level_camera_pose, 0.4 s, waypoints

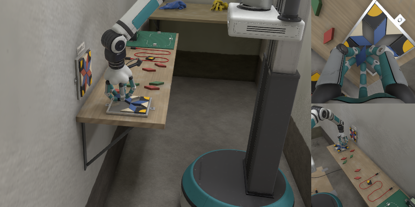R -116 596 1277, 7 96 27, -31 28 -91, 27, tips 0 -26 146, 22 -7 145, 9 12 146, -14 20 146, -26 -9 147. Base. Camera 645, 2 44 90, 100 -4 0
R471649569507596527469528409027t500500500i500500500m500500500r500500500l500500500 B500500500

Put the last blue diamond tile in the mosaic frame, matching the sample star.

R472651564507595530471531409012t500502500i499498500m497498499r500498500l506503498
